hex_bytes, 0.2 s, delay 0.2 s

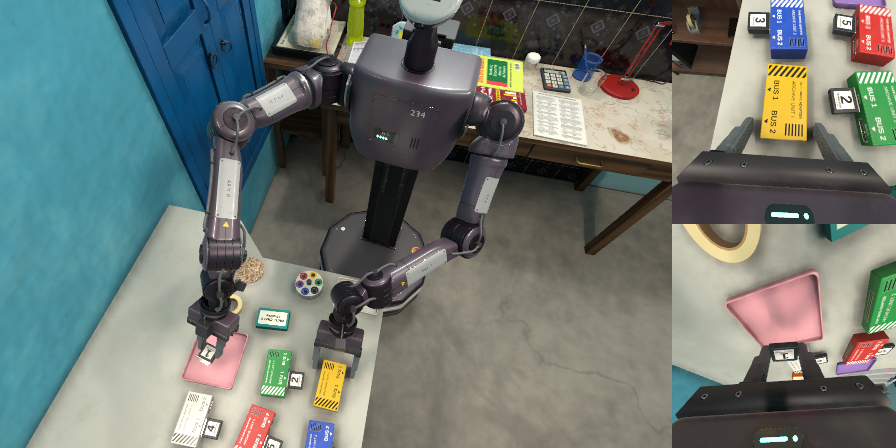R -282 931 240, -21 87 -46, 91 0 -42, 39. L 22 987 207, -13 81 -57, -97 1 23, 86. Camera 1004, 2 84 55, 100 -3 0

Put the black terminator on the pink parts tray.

800800800800800800BC78AA7C664C800800800375
